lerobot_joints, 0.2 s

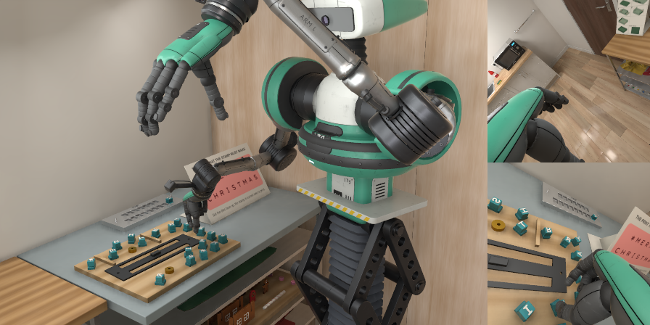R joints -26 37 3 130 -1 -113 109, 249 -399 92, 0 0 -100, -14 -99 0, 14, tips 15 26 124, 15 67 125, 6 44 74, -10 40 66, -21 39 60. L joints 99 38 -51 75 62 -103 26, 562 249 574, 0 0 -100, -100 0 0, 96, tips 15 12 123, 21 -106 124, 4 -106 125, -13 -107 122, -28 -104 102. Torso joints 422. Base. Camera 875 903 728, -51 -81 -29, -84 54 -3
{"right_j1.pos": -25.8, "right_j2.pos": 36.8, "right_j3.pos": 2.6, "right_j4.pos": 129.7, "right_j5.pos": -0.6, "right_j6.pos": -113.3, "right_j7.pos": 109.3, "right_grip.pos": 15, "right_thumb_x.pos": 15.0, "right_thumb_y.pos": 26.3, "right_thumb_z.pos": 124.1, "right_index_x.pos": 15.4, "right_index_y.pos": 67.5, "right_index_z.pos": 125.4, "right_middle_x.pos": 6.4, "right_middle_y.pos": 43.5, "right_middle_z.pos": 74.1, "right_ring_x.pos": -9.8, "right_ring_y.pos": 40.3, "right_ring_z.pos": 66.2, "right_little_x.pos": -21.1, "right_little_y.pos": 39.3, "right_little_z.pos": 59.7, "left_j1.pos": 98.6, "left_j2.pos": 37.7, "left_j3.pos": -50.7, "left_j4.pos": 74.7, "left_j5.pos": 62.5, "left_j6.pos": -102.6, "left_j7.pos": 26.2, "left_grip.pos": 100, "left_thumb_x.pos": 15.1, "left_thumb_y.pos": 12.0, "left_thumb_z.pos": 123.1, "left_index_x.pos": 21.1, "left_index_y.pos": -105.7, "left_index_z.pos": 124.2, "left_middle_x.pos": 4.0, "left_middle_y.pos": -106.2, "left_middle_z.pos": 125.3, "left_ring_x.pos": -12.5, "left_ring_y.pos": -106.9, "left_ring_z.pos": 121.5, "left_little_x.pos": -28.1, "left_little_y.pos": -104.4, "left_little_z.pos": 102.2, "t1.pos": 422.5, "forward.pos": 0.0, "left.pos": 0.0, "turn_left.pos": 0.0}

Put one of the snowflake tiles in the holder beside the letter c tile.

{"right_j1.pos": -22.1, "right_j2.pos": 43.6, "right_j3.pos": -4.5, "right_j4.pos": 129.2, "right_j5.pos": 6.2, "right_j6.pos": -115.3, "right_j7.pos": 118.7, "right_grip.pos": 15, "right_thumb_x.pos": 15.6, "right_thumb_y.pos": 25.9, "right_thumb_z.pos": 124.2, "right_index_x.pos": 15.4, "right_index_y.pos": 67.2, "right_index_z.pos": 125.4, "right_middle_x.pos": 6.3, "right_middle_y.pos": 43.7, "right_middle_z.pos": 74.2, "right_ring_x.pos": -9.8, "right_ring_y.pos": 40.2, "right_ring_z.pos": 66.2, "right_little_x.pos": -20.8, "right_little_y.pos": 39.3, "right_little_z.pos": 59.8, "left_j1.pos": 98.5, "left_j2.pos": 37.7, "left_j3.pos": -50.7, "left_j4.pos": 74.6, "left_j5.pos": 62.4, "left_j6.pos": -102.5, "left_j7.pos": 26.2, "left_grip.pos": 100, "left_thumb_x.pos": 15.1, "left_thumb_y.pos": 12.0, "left_thumb_z.pos": 123.1, "left_index_x.pos": 21.1, "left_index_y.pos": -105.7, "left_index_z.pos": 124.2, "left_middle_x.pos": 4.0, "left_middle_y.pos": -106.2, "left_middle_z.pos": 125.3, "left_ring_x.pos": -12.5, "left_ring_y.pos": -106.9, "left_ring_z.pos": 121.5, "left_little_x.pos": -28.1, "left_little_y.pos": -104.4, "left_little_z.pos": 102.2, "t1.pos": 423.5, "forward.pos": 0.0, "left.pos": 0.0, "turn_left.pos": 0.0}
